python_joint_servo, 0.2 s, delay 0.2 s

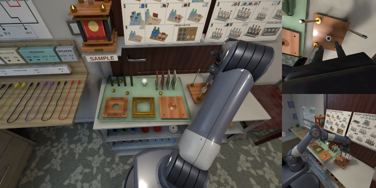R joints 34 49 55 0 75 -66, 539 -321 149, 0 0 -100, 53 -85 0, 40. Torso joints 493. Base. Camera 17 148 692, 62 -3 -78, -6 -100 0
arm.servo_j([0.590, 0.862, 0.966, -0.001, 1.308, -1.149])
arm.gripper.move(0.040)
torso.move(0.493)
base.move(0.000, 0.000, 0.000)

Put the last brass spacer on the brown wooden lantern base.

arm.servo_j([0.590, 0.925, 1.024, -0.001, 1.188, -1.150])
